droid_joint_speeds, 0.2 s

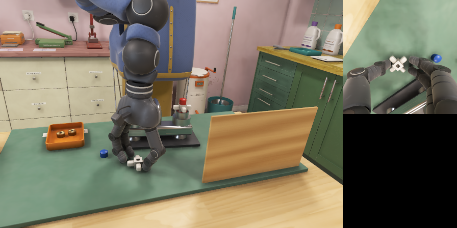R joints 114 28 -126 94 -67 20 -69, 826 -199 36, -3 -3 -100, -74 -67 4, 45, tips 0 -34 176, 15 33 178, -15 33 178. Torso joints 621. Base. Camera 1365 -271 410, -88 26 -41, 25 97 6

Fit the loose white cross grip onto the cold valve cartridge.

[0.00, 0.00, 0.00, -0.01, 0.00, 0.00, 0.00, 0.72, 0.000, 0.010, 0.000, 0.000, -0.008, 0.000, 0.000, -0.011, 0.000, 0.000, 0.000, 0.000, 0.00]
